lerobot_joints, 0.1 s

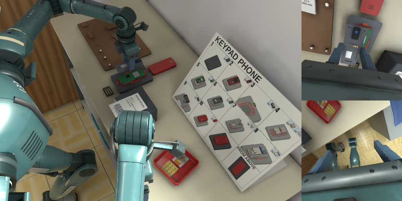R joints 94 45 -64 115 -74 115 -106, 374 -182 220, 0 0 -100, 0 -100 0, 110. L joints 89 67 -86 108 90 -93 57, 428 329 75, 0 1 -100, 29 -96 -1, 45. Torso joints 255. Base. Camera 348 -430 841, 13 58 -80, 98 -21 0
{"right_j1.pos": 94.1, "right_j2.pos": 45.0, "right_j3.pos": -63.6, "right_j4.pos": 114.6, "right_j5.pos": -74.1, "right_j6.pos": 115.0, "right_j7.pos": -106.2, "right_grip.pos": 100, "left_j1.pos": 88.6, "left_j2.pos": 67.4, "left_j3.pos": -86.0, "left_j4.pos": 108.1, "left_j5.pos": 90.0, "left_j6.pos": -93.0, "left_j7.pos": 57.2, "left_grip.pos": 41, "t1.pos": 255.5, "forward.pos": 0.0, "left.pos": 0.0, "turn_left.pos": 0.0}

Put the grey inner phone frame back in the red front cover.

{"right_j1.pos": 94.1, "right_j2.pos": 45.0, "right_j3.pos": -63.6, "right_j4.pos": 114.6, "right_j5.pos": -74.0, "right_j6.pos": 115.1, "right_j7.pos": -106.2, "right_grip.pos": 100, "left_j1.pos": 87.2, "left_j2.pos": 64.9, "left_j3.pos": -87.3, "left_j4.pos": 109.0, "left_j5.pos": 88.9, "left_j6.pos": -90.6, "left_j7.pos": 60.6, "left_grip.pos": 29, "t1.pos": 255.3, "forward.pos": 0.0, "left.pos": 0.0, "turn_left.pos": 0.0}
